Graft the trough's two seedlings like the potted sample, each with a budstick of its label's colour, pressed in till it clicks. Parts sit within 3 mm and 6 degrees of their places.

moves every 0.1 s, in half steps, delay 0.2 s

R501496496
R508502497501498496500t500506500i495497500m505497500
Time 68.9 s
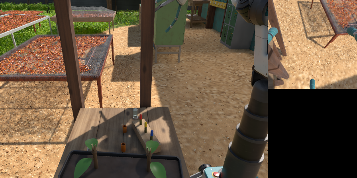C528 R530544539432566532554517582175t500404700i583548700m417548700e636501584

R516512499500496490500t500512500i490494500m510494500
R529524501501490482500t500512500i490494500m510494500
R540536505501486473500t500511500i491495500m509495500
R548544508502482465500t500511500i490495500m510495500
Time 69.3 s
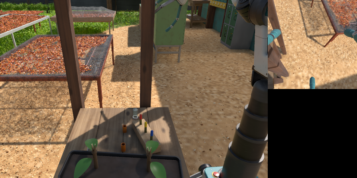C528 R532546540434569531553514583157t500415700i574542700m426542700e638500583

R553548511501480459500t500511500i491495500m509495500
R553548511500478457500t500511500i491495500m509495500
R553550511502478455500t500511500i491494500m509494500
R551550511502478457500t500511500i491494500m509494500
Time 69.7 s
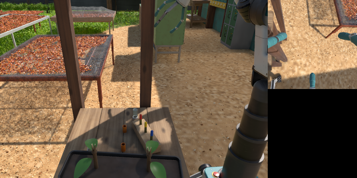C528 R541555541447581525546503589130t500429700i562536700m438536700e646495581

R551552511502478457500t500511500i490494500m510494500
R546546510501480463500t500511500i490495500m510495500
R540538507501484469500t500511500i490495500m510495500
R529526503500490480500t500512500i490494500m510494500
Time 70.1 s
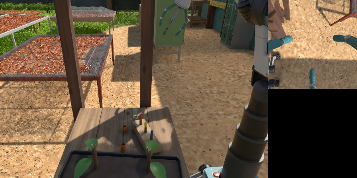C528 R550564543464591520534492594101t500444700i550529700m450529700e647494580

Rt500512500i490494500m510494500
Rt500512500i490494500m510494500
Rt500512500i490494500m510494500
R502498498t500512500i489494500m511494500
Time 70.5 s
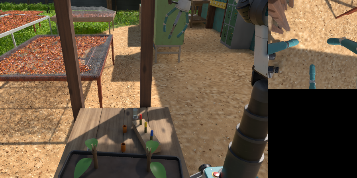C528 R554568544472594519530490595071t500460700i537522700m463522700e647493580

Rt500511500i489494500m511494500
Rt500506500i491495500m509495500
Rt500504500
Rt500507498i493496498m507496498 B500501500
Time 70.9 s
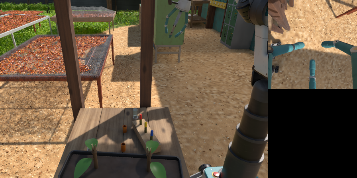C528 R554568544472594519529490595042t500474700i524514700m476514700e647493580

Rt500501500i499499500m501499500 B501507500
B501517500
B502529500
Rt500499500 B503540499
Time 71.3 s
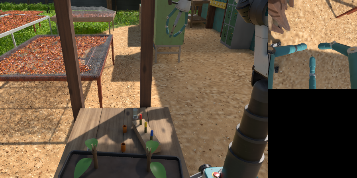C528 R554568543472594519530490595035t500476700i521512699m479512699e647493577

B504550499
B504557499
B505562499
B505566499
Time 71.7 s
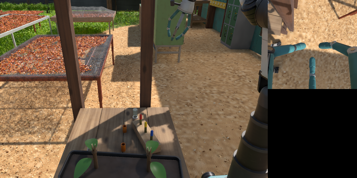C528 R554568522472594519530490595036t500475700i521512700m479512700e646494558

B505568500
B505567500
B505564499
B505560499
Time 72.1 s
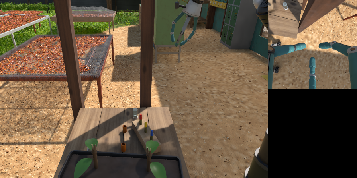C528 R555568492472594519530489595036t500475700i521512700m479512700e647494529

B504554499
B504547499
B503537500
B502526500
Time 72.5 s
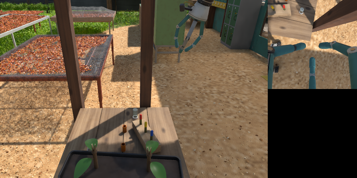C528 R555567469472594520530489595036t500475700i521512700m479512700e648493506

B501515500
hold
hold
hold
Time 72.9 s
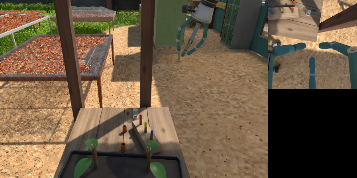C528 R555567462472594520530489595036t500475700i521512700m479512700e649493498

hold
hold
hold
R487508486502496500500 B500500500
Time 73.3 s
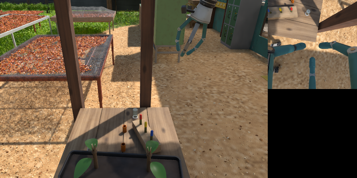C528 R555568464472594519530490595036t500475700i521512700m479512700e649493498

R469524483502490500500
R443548476502480500500
R421566469502474500500
R407580460504466499500
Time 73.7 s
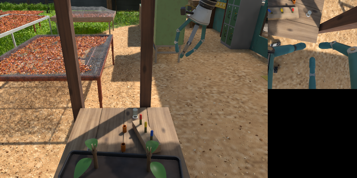C528 R551571461471594519526489596036t500475700i521512700m479512700e642497500

R399588457506462499500
R398594455506460499500
R399596457506458499500
R401596457506458501500
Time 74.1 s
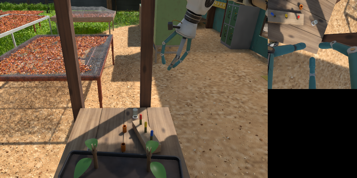C528 R535585455469594515506487599036t500475700i521512700m479512700e623517504

R401598457506456501500
R403600457506456501500
R405602458506456499500
R407604460506456499500
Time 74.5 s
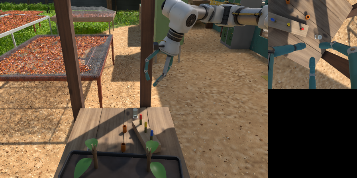C528 R519601449467594510483484597036t500475700i521512700m479512700e608541501

R408606462506456501500
R412608463506456501500
R417612466504458501500
R428614470504462501500
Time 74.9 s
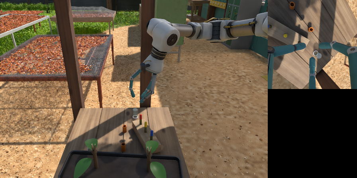C528 R503618443466594504460481590036t500475700i521512700m479512700e598556493

R438612475504466501500
R458598481504472501500
R474576489504478501500
R489546494
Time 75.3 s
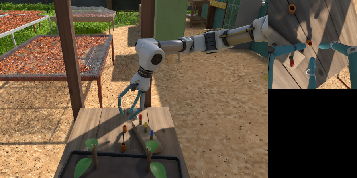C528 R492638438466594500441479578036t500475700i521512700m479512700e592566486

hold
hold
hold
hold
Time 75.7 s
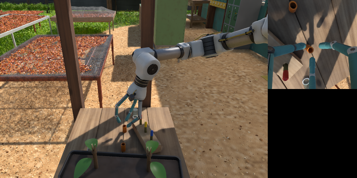C528 R491643438466594499438478576036t500475700i521512700m479512700e592568485

hold
hold
R504496497
R504494497
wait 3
R502496498
